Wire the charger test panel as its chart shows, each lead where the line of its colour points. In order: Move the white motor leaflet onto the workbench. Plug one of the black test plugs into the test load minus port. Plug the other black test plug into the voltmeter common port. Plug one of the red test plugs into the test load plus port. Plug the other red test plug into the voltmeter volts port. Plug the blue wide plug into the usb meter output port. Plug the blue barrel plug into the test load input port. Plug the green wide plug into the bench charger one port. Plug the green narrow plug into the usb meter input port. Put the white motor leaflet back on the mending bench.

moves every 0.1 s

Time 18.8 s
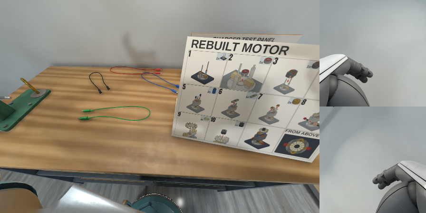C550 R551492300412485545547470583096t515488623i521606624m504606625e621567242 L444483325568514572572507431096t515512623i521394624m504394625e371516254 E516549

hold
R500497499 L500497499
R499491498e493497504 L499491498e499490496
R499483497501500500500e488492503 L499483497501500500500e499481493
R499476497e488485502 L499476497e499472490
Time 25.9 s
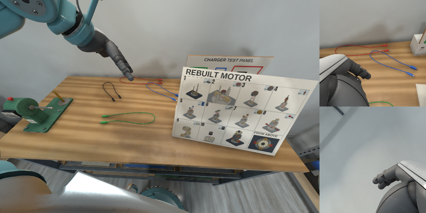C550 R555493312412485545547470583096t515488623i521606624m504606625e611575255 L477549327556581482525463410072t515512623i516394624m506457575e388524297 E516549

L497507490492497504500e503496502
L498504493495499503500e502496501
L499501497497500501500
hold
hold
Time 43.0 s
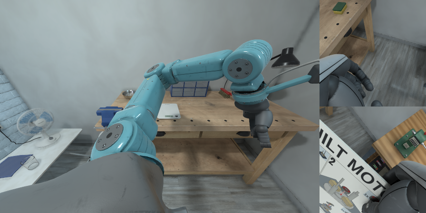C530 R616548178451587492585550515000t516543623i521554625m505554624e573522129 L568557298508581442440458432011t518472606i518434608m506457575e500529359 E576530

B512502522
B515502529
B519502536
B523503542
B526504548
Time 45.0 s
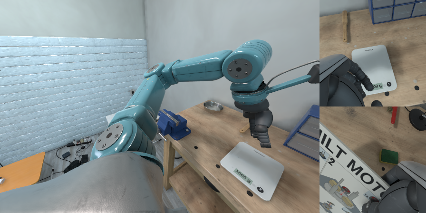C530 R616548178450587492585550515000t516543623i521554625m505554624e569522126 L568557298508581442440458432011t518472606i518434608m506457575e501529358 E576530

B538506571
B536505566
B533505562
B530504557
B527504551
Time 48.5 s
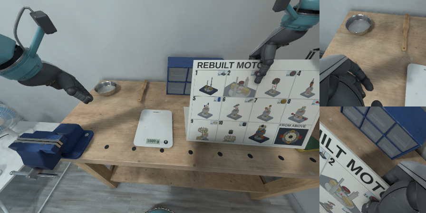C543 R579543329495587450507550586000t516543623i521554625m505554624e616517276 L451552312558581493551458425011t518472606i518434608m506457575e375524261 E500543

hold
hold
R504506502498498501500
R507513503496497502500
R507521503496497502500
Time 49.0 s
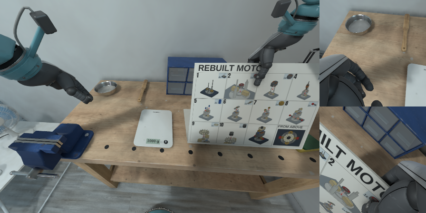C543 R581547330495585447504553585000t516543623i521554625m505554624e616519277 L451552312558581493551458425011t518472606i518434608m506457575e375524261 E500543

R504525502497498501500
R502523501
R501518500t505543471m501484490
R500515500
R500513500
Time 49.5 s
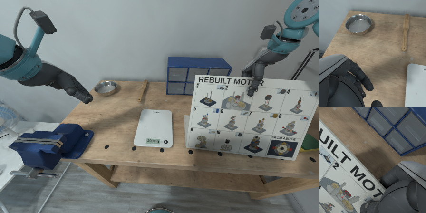C543 R582557331495584446502555584000t517541624i521552624m504551622e618524277 L451552312558581493551458425011t518472606i518434608m506457575e375524261 E500543

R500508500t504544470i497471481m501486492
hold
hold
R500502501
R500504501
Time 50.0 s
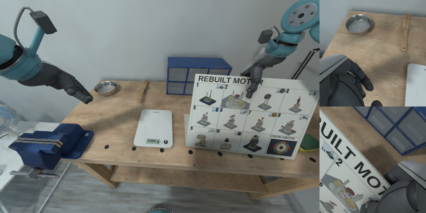C543 R582559331495584446502554584000t517541624i521552624m505551622e619525276 L451552312558581493551458425011t518472606i518434608m506457575e375524261 E500543

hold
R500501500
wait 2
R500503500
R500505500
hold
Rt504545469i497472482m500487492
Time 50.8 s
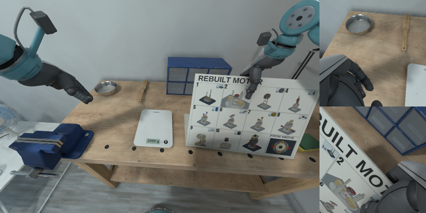C543 R582560331495584446503554584000t517540624i521551624m505551622e619526276 L451552312558581493551458425011t518472606i518434608m506457575e375524262 E500543

hold
hold
Rt501526488i498485493m501494497
R501503500t501500500i500499500m501500500
R500502499t500499500i498501500m500501500
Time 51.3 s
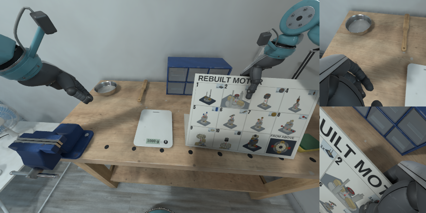C543 R582560331495584446503554584000t518537625i524552624m505551622e619525276 L451552312558581493551458425011t518472606i518434608m506457575e375524261 E500543

R499500499t499500499i496502500m500502500
R500499499t499500499i499502500m500503500
R500497501500500501500t500499499i499503499m500503500
R500491505t499491500i500510500m500511502
R501484510t499486500i499517501m500517503
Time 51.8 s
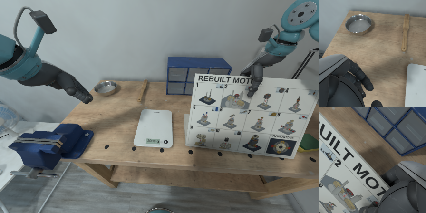C543 R582557332494584446502555584013t517532624i522560624m505560623e618525277 L451552312558581493551458425011t518472606i518434608m506457575e375524261 E500543

R501477515t499483500i500519501m500520502
R501471518t499486500i500515500m499516501e481482513
R501468515502500500500i500507500m499509500
R501467507505500499500m499502500
R500472487511500499500
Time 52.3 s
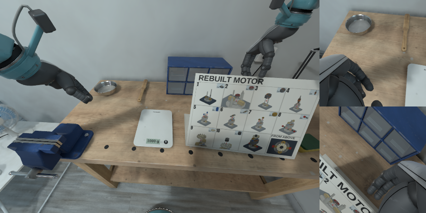C543 R582541338495586450502550586047t515516624i521577625m504578625e611517281 L451552312558581493551458425011t518472606i518434608m506457575e375524261 E500543

R499477469515501499500
R499481461516501499500
R498483464515500499500
R498487472511499499500
R499490480508500500500
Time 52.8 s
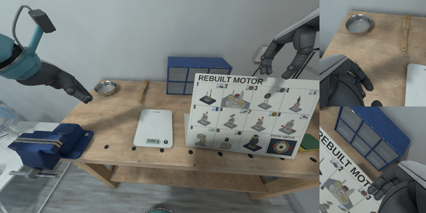C543 R582533322497596474503526596047t515516624i521577625m504577625e624518266 L451552312558581493551458425011t518472606i518434608m506457575e375524261 E500543

R500495490504500500500
hold
hold
Ri500501500m500501501
Rt500497501i499505501m500496499
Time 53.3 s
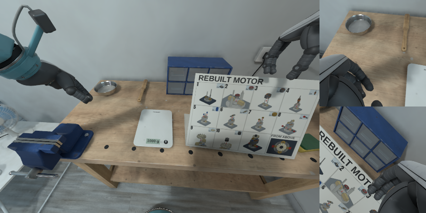C543 R582532320497597476503524597047t515516624i521577625m504578625e625518264 L451552312558581493551458425011t518472606i518434608m506457575e375524261 E500543

Rt500489502i498514502m501483489
Rt500480500i496522500m502470471
Rt500477498i495521497m502472456
Rt500483497i496514497m502487466
Rm501496480
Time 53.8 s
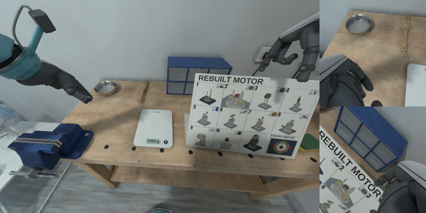C543 R582532320497597476503524597070t515490623i516605624m506545579e625518264 L451552312558581493551458425011t518472606i518434608m506457575e375524261 E500543

Rm500499492
hold
hold
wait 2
B499499498
B495496492
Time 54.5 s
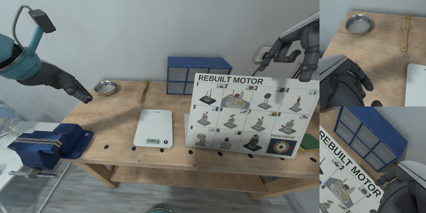C543 R582532320497597476503524597072t515488623i515606624m506543574e625518263 L451552312558581493551458425011t518472606i518434608m506457575e375524261 E500543

B488491484
B481486474
B475482465
B469478457
R500500499 B463475450
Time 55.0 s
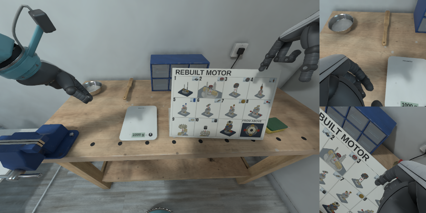C543 R582532320497597476503524597072t515488623i515606624m506543574e625518263 L451552312558581493550458425011t518472606i518434608m506457575e375524261 E500543

Re500496498 B458472443
B454469437
B450466432
B447464428
B445463425
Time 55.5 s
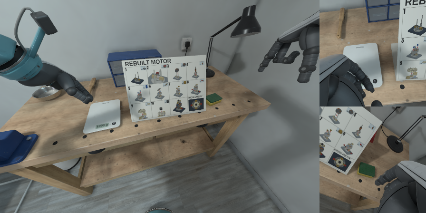C543 R582533320497597476503524597072t515488623i515606624m506543574e625518263 L451552312558581493551458425011t518472606i518434608m506457575e375524261 E500543

B443463422
B442462421
B442462422
B443463423
B445464425
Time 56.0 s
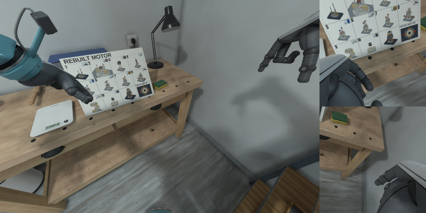C543 R581533320496597476503524597072t515488623i515606624m506543574e625518263 L451552312558581493551458425011t518472606i518434608m506457575e375524261 E500543

B448465428
B451467433
B455469438
B460472444
B465476451
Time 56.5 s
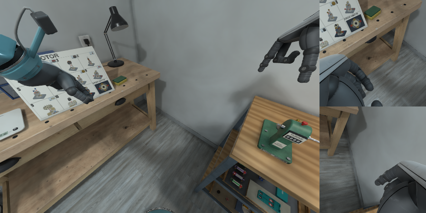C543 R581532320496597476503524597072t515488623i515606624m506543574e625518264 L451552312558581493551458425011t518472606i518434608m506457575e375524262 E500543

B470479459
B476483467
B483487476
B490492485
B496497493
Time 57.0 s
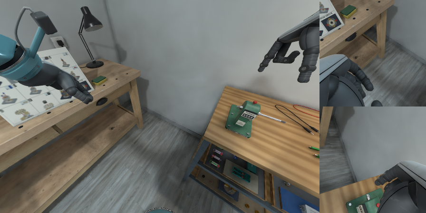C543 R581532320496597476503524597072t515488623i515606624m506543574e625518264 L451552312558582493551458425011t518472606i518434608m506457575e375524262 E500543

B500496495
B503491490
B506483482
B508475474
B509468466
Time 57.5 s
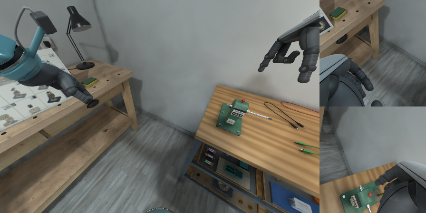C543 R582532320497597476503524597072t515488623i515606624m506543574e625518263 L451552312558581493550458425011t518472606i518434608m506457575e375525261 E500543

B511462459
B512456453
B514450448
B515445442
B516441438
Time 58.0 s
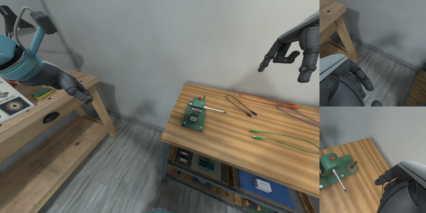C543 R582532320497597476503524597072t515488623i515606624m506543574e630518261 L451552312558581493550458425011t518472606i518434608m506457575e380524265 E500543

B516438434
B517436431
B517434430
B517433429
B517433428
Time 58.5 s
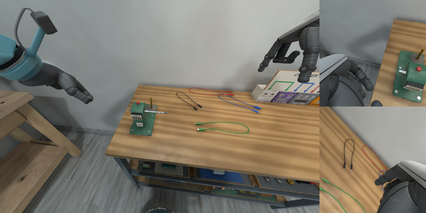C543 R582532320497597476503524597072t515488623i515606624m506543574e631518261 L451552312558581493550458425011t518472606i518434608m506457575e380524266 E500543

B517434429
B517435431
B517438434
B516441437
B515445441
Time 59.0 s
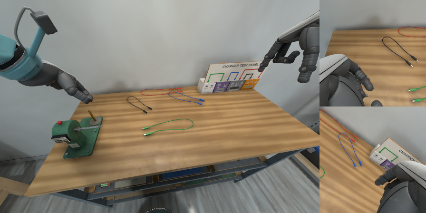C543 R581533320496597476503524597072t515488623i515606624m506543574e625518263 L451552312558581493551458425011t518472606i518434608m506457575e375524261 E500543

B514450446
B513455452
B511461458
B510467465
B508474472
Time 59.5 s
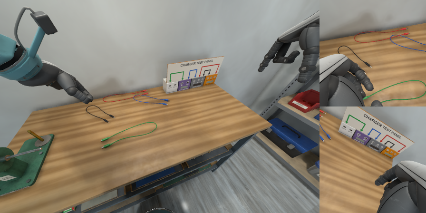C543 R581533320496597476503524597072t515488623i515606624m506543574e625518263 L451552312558581493551458425011t518472606i518434608m506457575e375524261 E500543

B506481480
B504489487
hold
hold
hold
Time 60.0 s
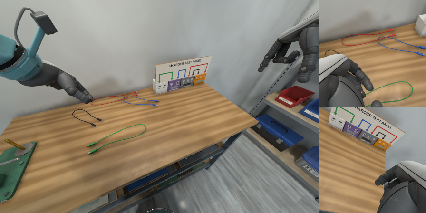C543 R581532320497597476503524597072t515488623i515606624m506543574e625518263 L451552312558581493551458425011t518472606i518434608m506457575e375524261 E500543

hold
hold
hold
hold
hold
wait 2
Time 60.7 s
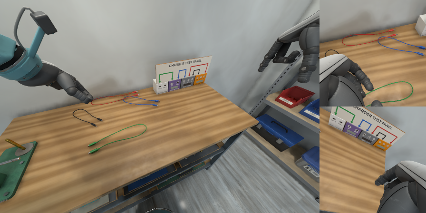C543 R582532320497597476503524597072t515488623i515606624m506543574e625518263 L451552312558581493551458425011t518472606i518434608m506457575e375524261 E500543

hold
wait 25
Rt500510502i500491502 L491505504502504500500
Rt500515502i500485502 L482510509504509501500
Rt500516498i500484497 L473515514506513501500
Rt500512493i500488493 L467518516507516500500
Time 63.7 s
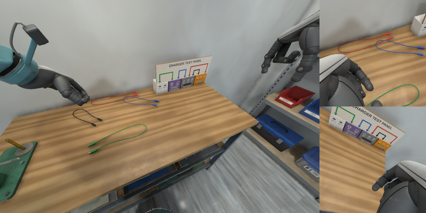C543 R582532320497597476503524597047t515504623i515588623m506543574e625518263 L442557317556582490539463416011t518472606i518434608m506457575e372529256 E500543

Rt500511486i500489485 L464521518508518500500
Rt501510485i501489486 L464523518508518500500
Rt501510489i501490490 L464525518508518500500
Rt501512494i501490496 L463526518509518499500
Rt501510498i501494499 L463528517509518498500
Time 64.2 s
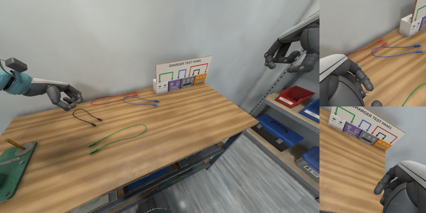C543 R582532320497597476503524597021t517521607i517571607m506543574e625518263 L423570326553583484508476403011t518472606i518434608m506457575e368538245 E500543

Rt501509499i501495500 L463531517508518498500
Ri501495500 L464534518508518498500
Rt500500499i501494498m500500499 L464537519508517498500
Rt500496500i500499500m500501500 L464539518508517497500
Rt500500501i500500501m500500501 L465540517507517497500
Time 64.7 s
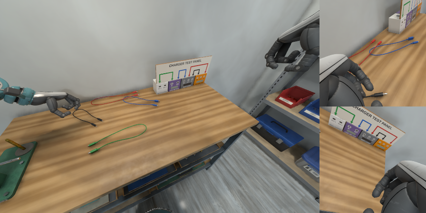C543 R582532320497597476503524597014t517525606i518566607m506544574e625518263 L403589335552583479476490403011t518472606i518434608m506457575e369542250 E500543

Rt500507498i501493498m500500499 L467540516507516497500e512512533
Rt500501500i500499500m500500501 L470537516506514497500
Rt500501500 L475528513505511497500
Rt500499501m500500501 L482521509503508498500
Ri499502501 L490511504502505500500
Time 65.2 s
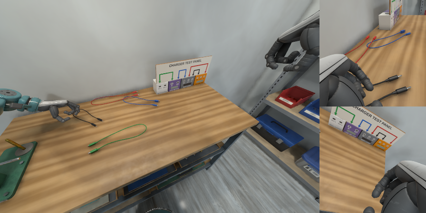C543 R582532320497597476503524597010t517529606i518564607m506543575e625518263 L391604341552581474457499410011t518472606i518434608m506457575e377551268 E500543

L496504501
hold
hold
L508505500500499500500
L516510500
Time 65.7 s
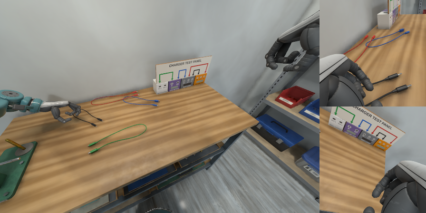C543 R582532320497597476503524597011t517529606i517566608m506543574e625518263 L393607341551582474456500410011t518472606i518434608m506457575e378552269 E500543

L523514500
L526515500
L523513500
L516509500
hold
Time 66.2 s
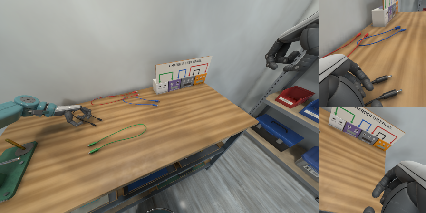C543 R582532320497597476503524597011t517529606i517566608m506543574e625518263 L403613341551582474456500410011t518472606i518434608m506457575e377554266 E500543

L502501500
hold
hold
L508504500
L516508500
L518512500
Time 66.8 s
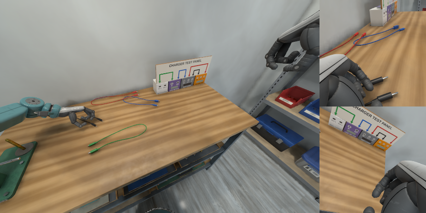C543 R582532320497597476503524597011t517529606i517566608m506543574e625518263 L408615341551582475456500410011t518472606i518434608m506457575e377554266 E500543

L514514500
L509514499
L505511499
L502510498
hold
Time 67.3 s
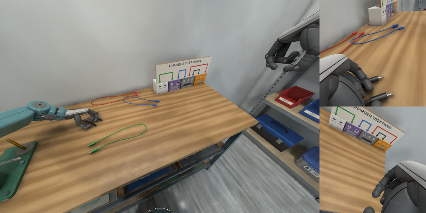C543 R581532320497597476503524597011t517529606i517566608m506543574e625518264 L410619342552582477457502410010t518472606i518436606m506457575e377556266 E500543

hold
Li499498502
L502508497t500498500i499500502
L502504497t500497499i500501500m500500499
L501501498t501489496i501508497m500500497
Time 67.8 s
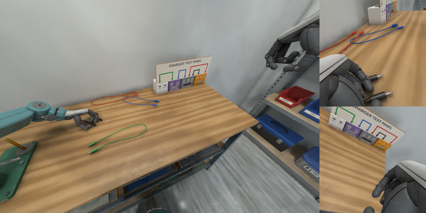C543 R582533320497597476503524597011t517529606i517566608m506543574e625518263 L411619341552582476456501410008t518469605i518437607m506457574e377556266 E500543

L500500499t502481492i503516492
L500500499t502482491i503516491m500500497
L500503499t499505503i498496503m500500502
L500505500
Li498490506
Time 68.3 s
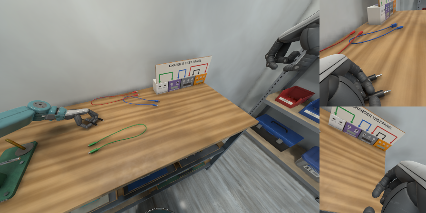C543 R581532320497597476503524597011t517529606i517566608m506543574e625518264 L411619341552582475456501410001t518466606i519443603m506457574e377556266 E500543

Li498491506
Lt500501500i498492506
Li497492506
L499507498i497492507
hold
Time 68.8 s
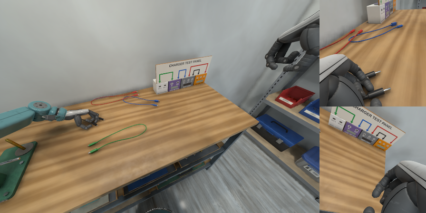C543 R582532320497597476503524597011t517529606i517566608m506543574e625518263 L411619341552582475456500410007t518468606i517435609m506457574e377556266 E500543

Li500500501
hold
Li500501500
Li500501500
hold
Li500501499
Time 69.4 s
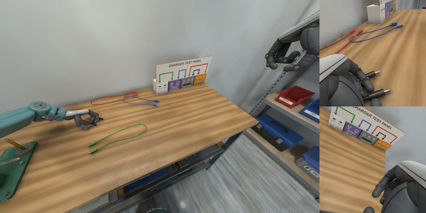C543 R582532320497597476503524597011t517529606i517566608m506543574e625518263 L411620341552582475456500410007t518468606i518436609m506457574e377557266 E500543

L500502501i500502499
L501502502
hold
hold
Li500501500
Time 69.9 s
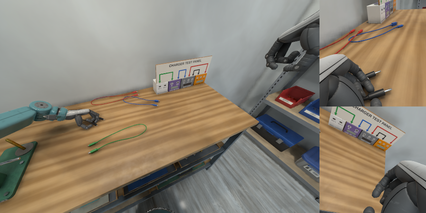C543 R582532320497597476503524597011t517529606i517566608m506543574e625518263 L411620341552582475456500410006t518468606i518438608m506457574e378557267 E500543

Lt500496500i501505500
hold
Lt500496500i501505500
Li500502500
Lt500500499i500502499
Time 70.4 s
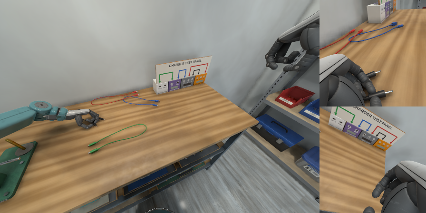C543 R582532320497597476503524597011t517529606i517566608m506543574e625518263 L411620341551582475456500410000t518465606i519443608m506457574e378557267 E500543

Lt500497498i501505498m500500498
Lt500493496i501508496m500500497
Lm500500497
Lt500494498m500500497
Lt500495498i501505498m500500497
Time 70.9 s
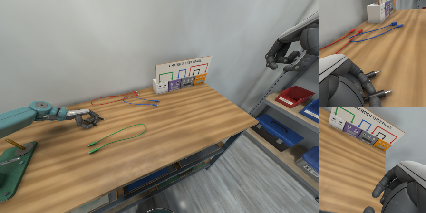C543 R582532320497597476503524597011t517529606i517566608m506543574e625518263 L411620341551582475456500410000t518465606i519444607m506457570e378557267 E500543

Lt500496498i501504498m500500497
Lt500495498i501505498m500500497
L500500500t500494497i501506497m500500497
L500494500t500493497i501507497m500500497
L500483500t500494497i501506497m500500497
